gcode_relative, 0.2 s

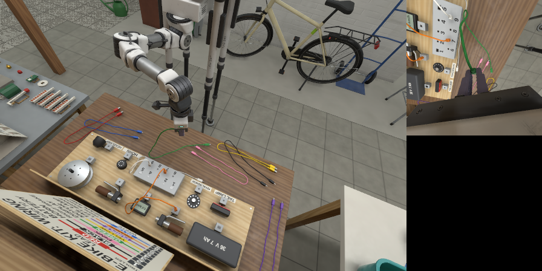R 741 265 1043, -1 2 -100, -88 -48 0, 11. Base. Camera 1123 470 1658, -54 -16 -83, -40 91 9

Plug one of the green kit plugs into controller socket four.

G91 G1 X49.5 Y-23.6 Z-1.4 A-9.3 B-5.0 C5.3 S0.0
